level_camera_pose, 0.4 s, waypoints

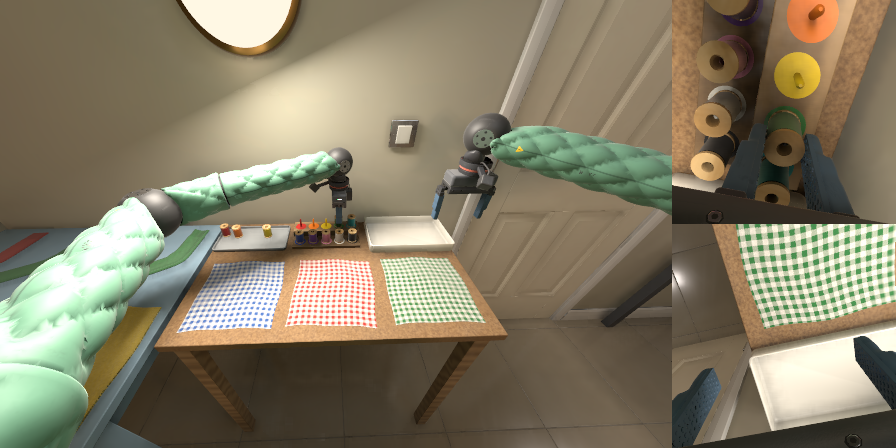R 332 338 519, 0 100 0, -100 0 -4, 110. L 9 459 683, 0 100 0, -3 0 100, 29. Base. Camera 532, 0 58 81, 100 0 0
R583585380500600500400500496110 L502615421500600500497500600029 B500500500

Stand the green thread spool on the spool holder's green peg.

L502615421500600500497500600040
